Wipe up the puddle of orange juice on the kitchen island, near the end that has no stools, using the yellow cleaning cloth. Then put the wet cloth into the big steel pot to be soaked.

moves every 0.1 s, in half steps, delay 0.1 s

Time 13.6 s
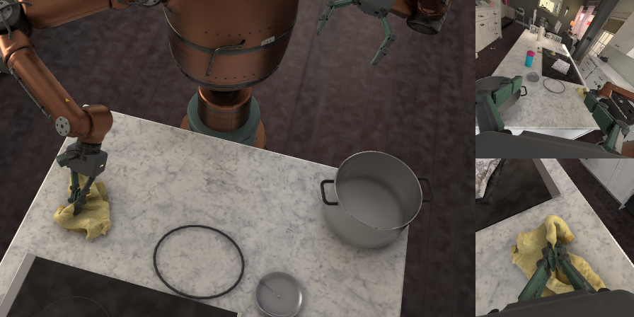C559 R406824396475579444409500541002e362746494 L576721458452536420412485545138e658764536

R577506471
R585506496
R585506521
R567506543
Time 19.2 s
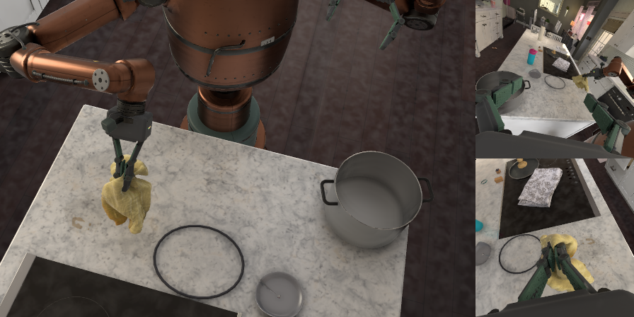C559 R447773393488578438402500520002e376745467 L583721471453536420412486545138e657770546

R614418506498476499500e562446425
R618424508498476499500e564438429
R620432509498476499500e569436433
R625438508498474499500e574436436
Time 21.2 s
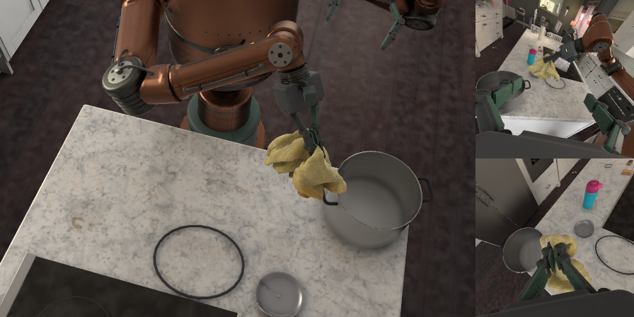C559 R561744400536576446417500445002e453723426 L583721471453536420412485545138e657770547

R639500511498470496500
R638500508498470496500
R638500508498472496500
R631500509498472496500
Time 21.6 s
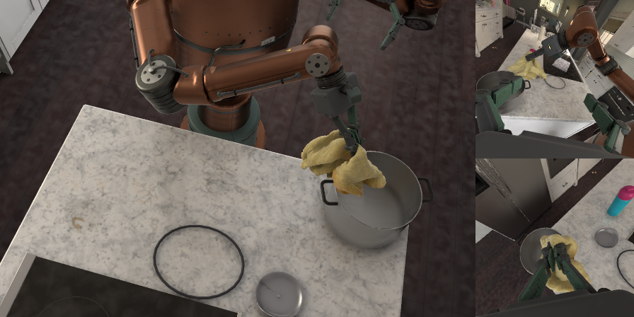C559 R585744401545575452427500431002e471723427 L583721471453536420412485545138e657770547

R624500509498474496500
R600500507498480496500
R571498504498486499500
R538498501498492499500
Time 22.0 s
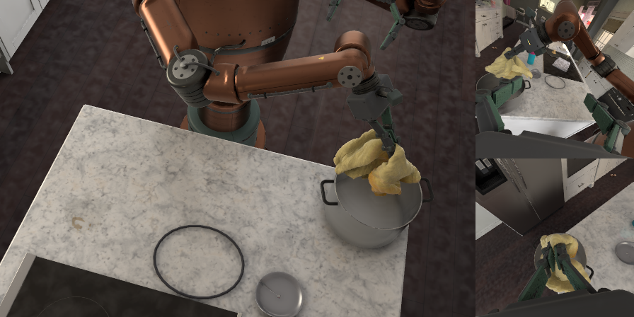C559 R606745403552575459438500422002e487722432 L584721471453536420412485545138e657770547

hold
R501498498499498497500
hold
hold
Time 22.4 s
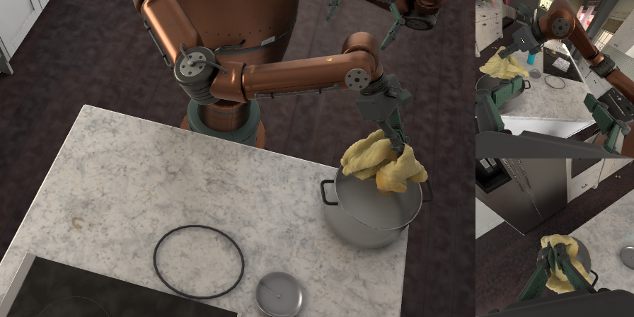C559 R609745403553574460440500420002e491722434 L583721471453536420412485545138e657770547

hold
hold
hold
hold
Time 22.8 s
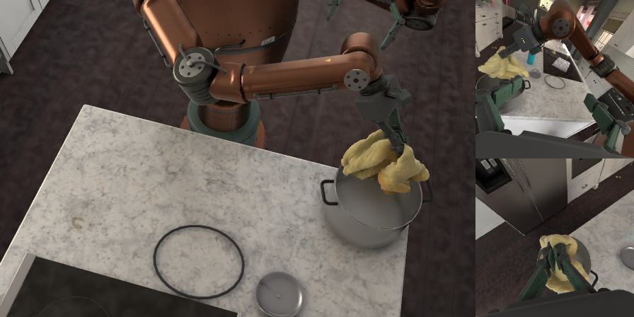C559 R609745403554574460440500420002e491722433 L583721471453536420412485545138e657770547

hold
hold
hold
hold
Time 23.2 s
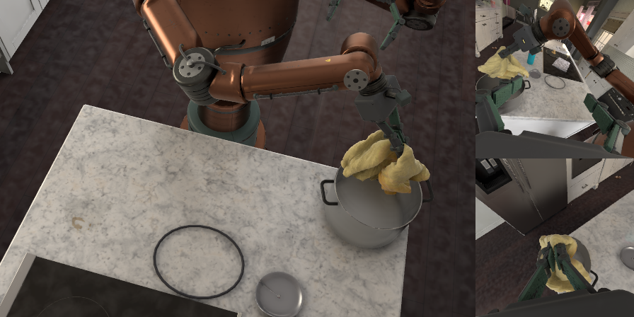C559 R609745403554574460440500420002e491722433 L583721471453536420412485545138e657770547

hold
hold
hold
hold
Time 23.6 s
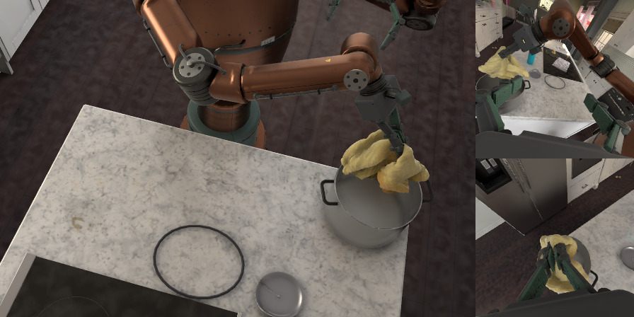C559 R609745403553574460440500420002e491722433 L583721471453536420412485545138e657770547

hold
hold
hold
hold
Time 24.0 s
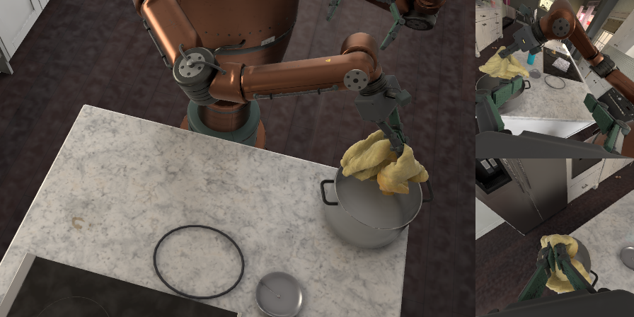C559 R609745403553574460440500420002e491722433 L583721471453536420412485545138e657770547

hold
hold
hold
hold
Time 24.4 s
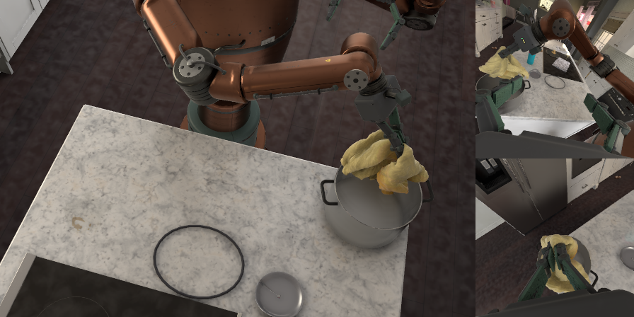C559 R609745403553574460440500420002e491722433 L583721471453536420412485545138e657770547

hold
hold
hold
hold
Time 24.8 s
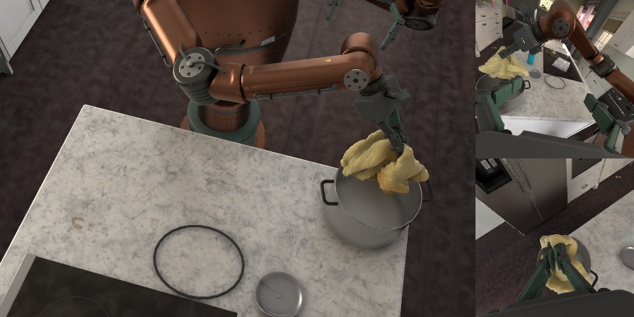C559 R609745403553574460440500420002e491722433 L583721471453536420412485545138e657770547

hold
hold
hold
R479500500500504500500
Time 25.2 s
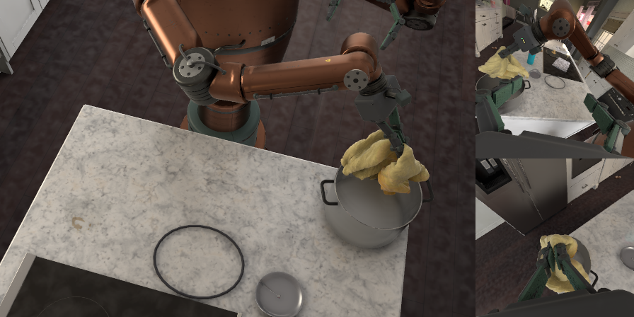C559 R609745403553574460440500420002e491722433 L583721471453536420412485545138e657770547

R453500498500508500500
R417500496502514501500e436512475
R389498492502520501500
R371498492503524502500
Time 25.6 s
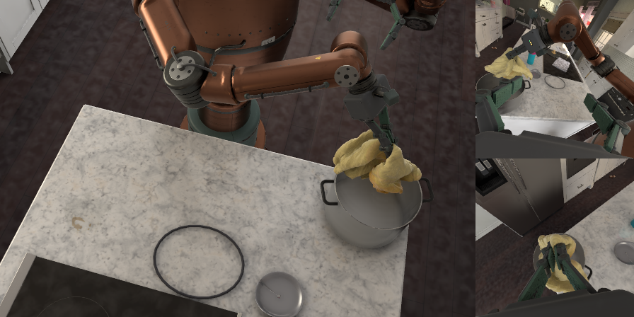C559 R600745402551574457435500424002e486723431 L584721471452536420412485545138e657770547

R363498490502526504500
R359502492502526504500
R357504491502526504500
R357508491505528503500
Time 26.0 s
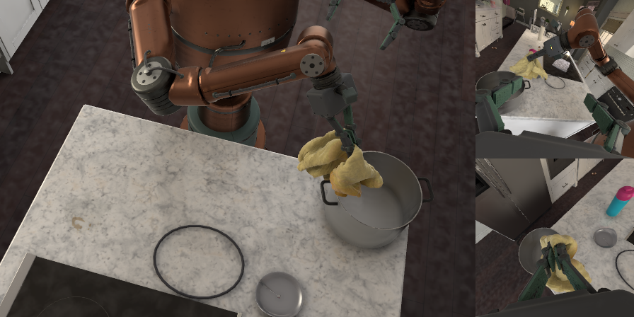C559 R577745401544575450425500434002e469724427 L583721471452536420412485546138e657770546

R357510491505528503500
R357514491503528502500
R360518491502528504500
R360522491502530504500
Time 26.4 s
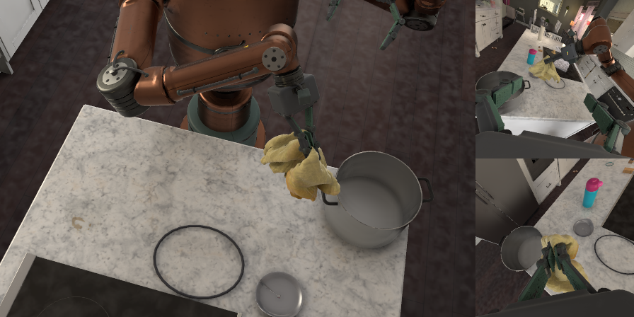C559 R553747399535576445415501447002e450724426 L583721471452536420412485546138e657770546

R360526491502530504500
R360530491502530501500
R362534492502530501500
R362536492502530501500
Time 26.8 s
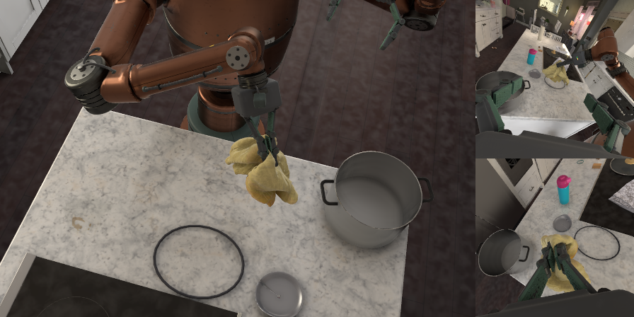C559 R529751398525577441407501462002e432726428 L583721471452536420412485546138e657770546

R363538493501530503500
R364538491501530503500
R364538491502532501500
R364540491502532501500
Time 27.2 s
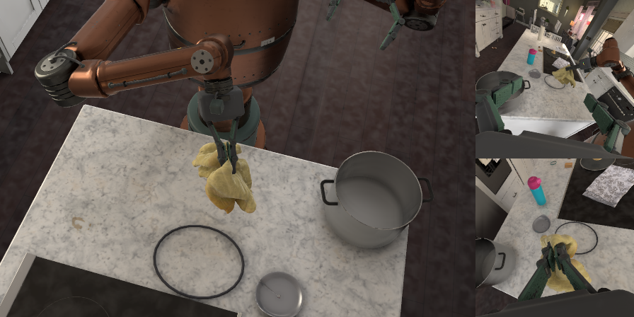C559 R506758396514577437402500479002e414728434 L583721471452536420412485546138e657770546

R363540493502530501500
R365538494499530502500
R365538494500530500500
R365538494500530500500
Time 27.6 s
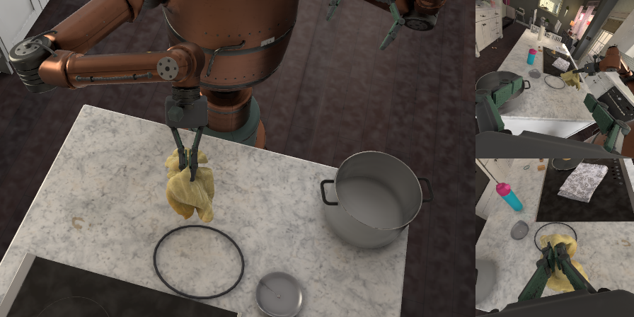C559 R482765395502577436400501497002e397729444 L583721471452536420412485546138e657770546

R364538491502530501500
R363538493502530501500
R366538492501530503500
R366540492499530502500
